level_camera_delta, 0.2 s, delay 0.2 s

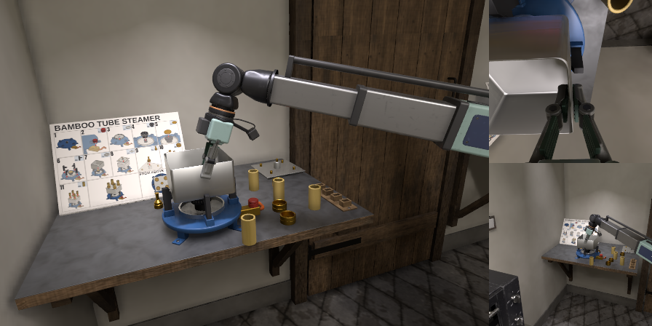R -108 253 721, -32 94 -11, 32 1 -95, 6. Base. Camera 430, -2 31 95, 100 5 0

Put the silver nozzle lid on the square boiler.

R500491500500500500513 B500500500
